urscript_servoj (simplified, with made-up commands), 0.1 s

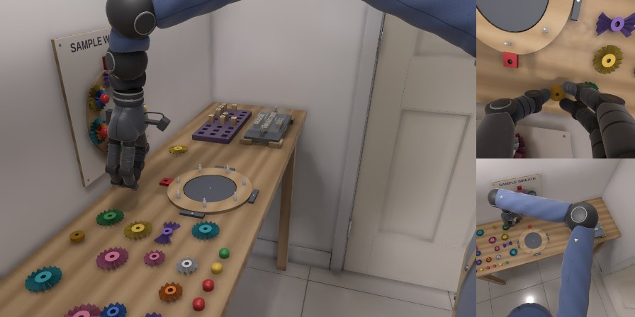R joints 113 11 -114 90 -68 17 56, 828 74 70, 10 3 -99, -39 92 -1, 15, tips 0 -19 176, 15 19 178, -15 18 178. Torso joints 510. Base. Camera 218 540 478, 51 -74 -45, -83 -56 0
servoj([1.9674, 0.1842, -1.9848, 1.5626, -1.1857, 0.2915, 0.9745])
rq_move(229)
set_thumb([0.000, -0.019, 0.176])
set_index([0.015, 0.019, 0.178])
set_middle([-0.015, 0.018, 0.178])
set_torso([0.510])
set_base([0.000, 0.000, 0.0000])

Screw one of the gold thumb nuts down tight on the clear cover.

servoj([1.9710, 0.1855, -1.9829, 1.5628, -1.1912, 0.2979, 0.9726])
rq_move(254)
set_thumb([0.000, -0.011, 0.174])
set_index([0.015, 0.012, 0.176])
set_middle([-0.015, 0.012, 0.176])
set_base([0.000, 0.000, -0.0005])
